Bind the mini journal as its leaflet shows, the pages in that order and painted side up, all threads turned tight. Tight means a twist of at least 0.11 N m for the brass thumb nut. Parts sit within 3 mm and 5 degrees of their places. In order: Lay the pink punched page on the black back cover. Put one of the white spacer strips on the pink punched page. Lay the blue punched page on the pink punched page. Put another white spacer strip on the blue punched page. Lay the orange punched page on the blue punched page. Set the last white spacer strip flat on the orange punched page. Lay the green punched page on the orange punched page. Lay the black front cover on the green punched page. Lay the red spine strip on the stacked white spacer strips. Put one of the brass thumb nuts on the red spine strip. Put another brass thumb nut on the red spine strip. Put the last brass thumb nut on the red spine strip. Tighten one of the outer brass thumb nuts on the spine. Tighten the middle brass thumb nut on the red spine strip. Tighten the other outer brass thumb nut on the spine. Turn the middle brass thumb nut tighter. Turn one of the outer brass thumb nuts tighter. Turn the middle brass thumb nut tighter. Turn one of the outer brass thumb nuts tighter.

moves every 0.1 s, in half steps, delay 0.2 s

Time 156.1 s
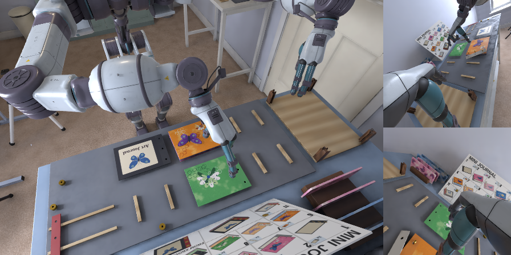C553 R517639339502600496550496414091t517490653i530552580m506652650e387596357 L594627401500600500533500594119t522514652i530370654m506370654e584597532

R506502603497484498500e511504502
R507502598497486498500e511504502
R504508584498488499500e517504504
R503516567498490499500
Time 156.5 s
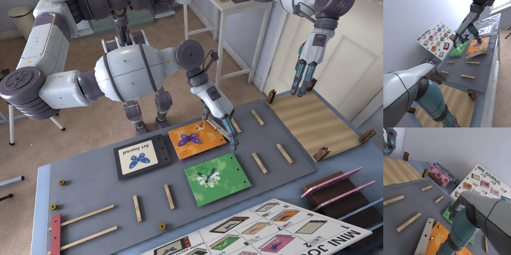C553 R519639360505600493560492420090t517491653i530552580m506652650e388597357 L594627401500600500533500594119t522514652i530370654m506370654e584597532

R503522535
R501524513
R500516500
hold
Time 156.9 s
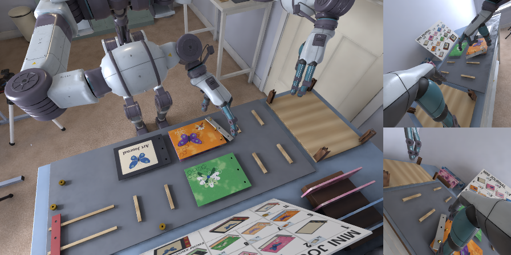C553 R520643372506599491564490424090t517491653i530552580m506652650e390599357 L594627401500600500533500594119t522514652i530370654m506370654e584597532

hold
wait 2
Rt501504501
hold
hold
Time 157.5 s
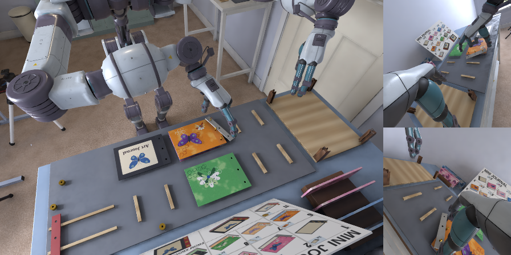C553 R520644372506600492564490424090t517491653i530552580m506652650e390600357 L594627401500600500533500594119t522514652i530370654m506370654e584597532

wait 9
R500498500
hold
hold
hold
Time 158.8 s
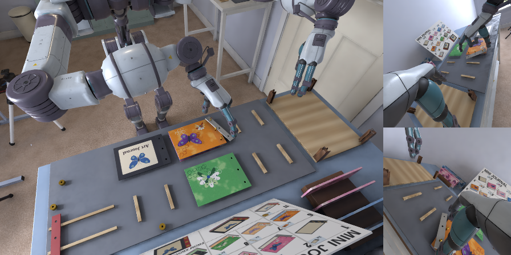C553 R520644372506600492564490424086t518495654i530552580m506652650e390600357 L594627401500600500533500594119t522514652i530370654m506370654e584597532

R500502500502496504500
R501502498506494506500
R499502497510492507500
R499502497512492508500
R499504497511490509500
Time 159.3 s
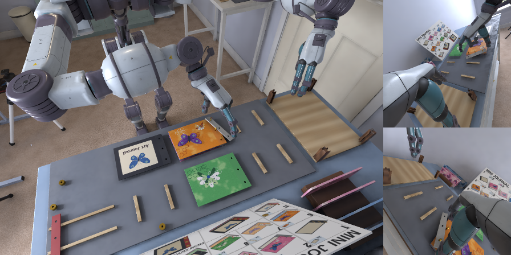C553 R520644371504600494566493425086t518495654i530552580m506652650e390600357 L594627401500600500533500594119t522514652i530370654m506370654e584597532

R499502497511490509500
R499502497512490508500
R499502497512492508500e503492499
R498506499511492509500
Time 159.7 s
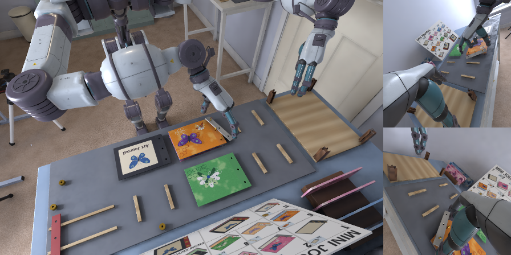C553 R519645371497600502571503429086t518495654i530552580m506652650e390600357 L594627401500600500533500594119t522514652i530370654m506370654e584597532

R500508500511492509500
R501514498507494504500
R501518498
R498514499
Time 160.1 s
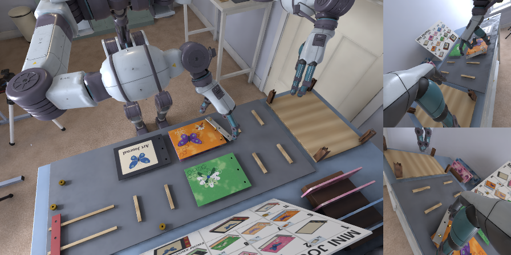C553 R519646372491599509575513435086t518495654i530552580m506652650e391599358 L594627401500600500533500594119t522514652i530370654m506370654e584597532

R499506502502500501500
hold
R500500500
hold
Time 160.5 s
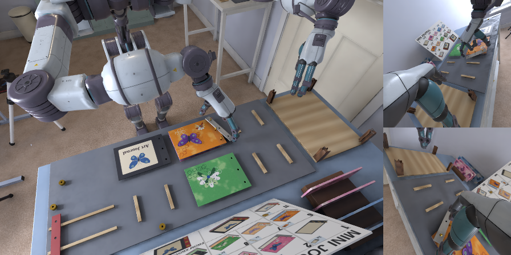C553 R519648371490599511575515436086t518495654i530552580m506652650e391601358 L594627401500600500533500594119t522514652i530370654m506370654e584597532

hold
hold
R500508500
R499516502
R499518502
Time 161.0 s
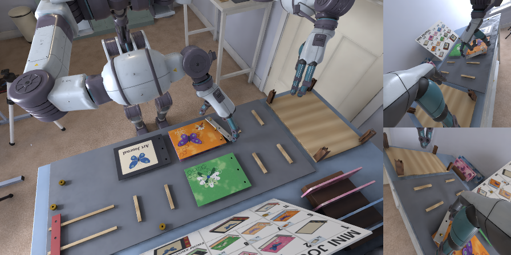C553 R519648371490599511575515436086t518495654i530552580m506652650e391601358 L594627401500600500533500594119t522514652i530370654m506370654e584597532

R500512500
R500510500
R500510500
hold
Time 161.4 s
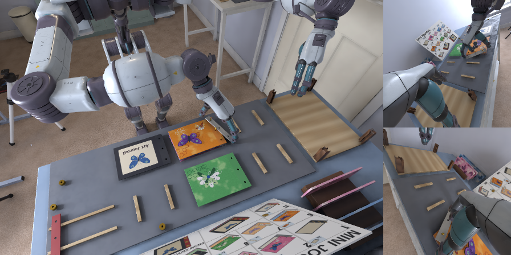C553 R518651372489599511575515436086t518495654i530552580m506652650e391602358 L594627401500600500533500594119t522514652i530370654m506370654e584597532

hold
hold
Rt502510500m500496502
Rm499492503
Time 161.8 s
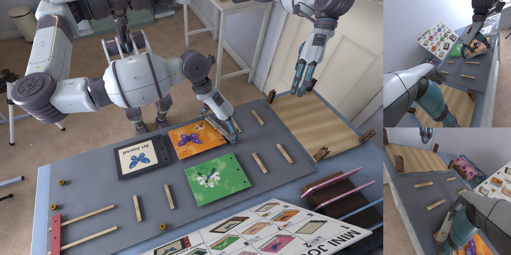C553 R518652372490599510575514436086t518495654i530552580m506651650e391603358 L594626401500600500533500594119t522514652i530370654m506370654e584597532

Rt502510500m499489504
Rt502506499m499487504
R497504501502500501500t502509499m499486504
Rt502512498m499485504
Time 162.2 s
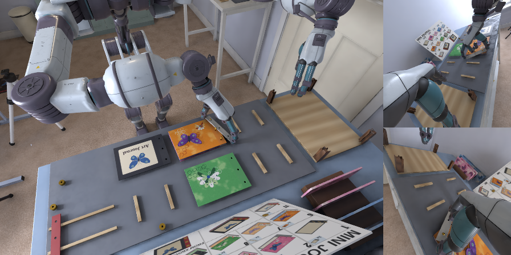C553 R519652371490599510575514436077t520504653i530552580m506650651e391603358 L594627401500600500533500594119t522514652i530370654m506370654e584597532

Rt502515498m500485504
Rt502517499m500484504
Rt500516500m501483505
Rt499515501m502482505
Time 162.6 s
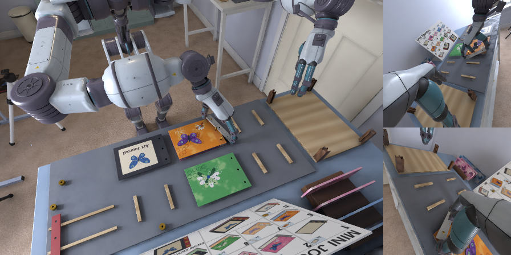C553 R518652372491599510576513436072t523508652i530552580m505649651e390603358 L594626401500600500533500594119t522514652i530370654m506370654e584597532

Rt498514502m502481505
hold
Rt496490499m500506498
Rt494480497m499510497
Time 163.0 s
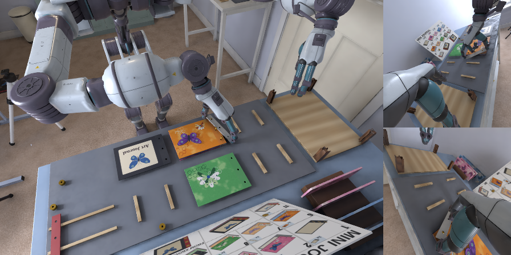C553 R518652371491599510576513436073t523507654i530552580m506648651e390603358 L594626401500600500533500594119t522514652i530370654m506370654e584597532

Rt494478497m499512496
Rt497484497m499512495
R502500501t500498500m500505497
Rt501505501m500497501
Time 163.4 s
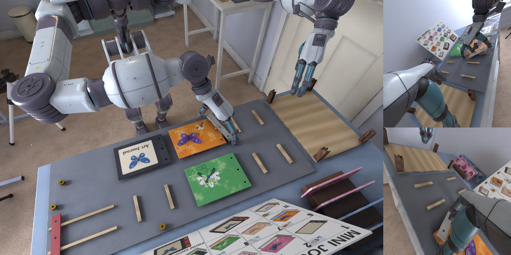C553 R518653371490599510575514436098t517487651i530552580m505658648e390603358 L594627401500600500533500594119t522514652i530370654m506370654e584597532

Rt501507502m500493503
Rt500507501m500493503
Rm501495502
Rm501494503
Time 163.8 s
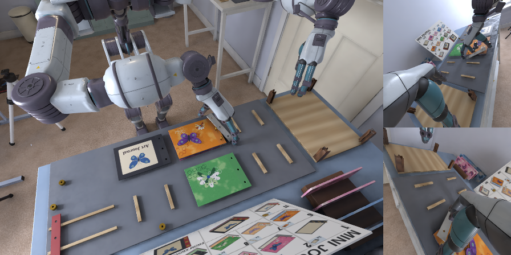C553 R518653372490599511575515436093t518491652i530552580m505657648e391603358 L594627401500600500533500594119t522514652i530370654m506370654e584597532

Rm501492504
Rm501492504
Rm501492504
Rm501495502
R500502500m500497501
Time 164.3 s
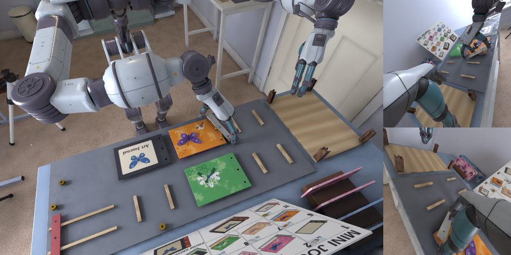C553 R519652371490599510575514436087t517494653i530552580m506652651e390603358 L594627401500600500533500594119t522514652i530370654m506370654e584597532

R500492500m499500499
R500478500m499503498e501482498
R501458498m499505498e504470498
R500446500t500501501m500503499e504468498
R499452502e506474499
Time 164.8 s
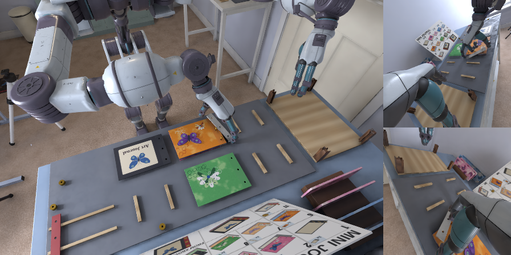C553 R518650371490599511575514436087t517494653i530552580m506651651e391602358 L594627401500600500533500594119t522514652i530370654m506370654e584597532

R500462500
R500478500t500501500
hold
hold
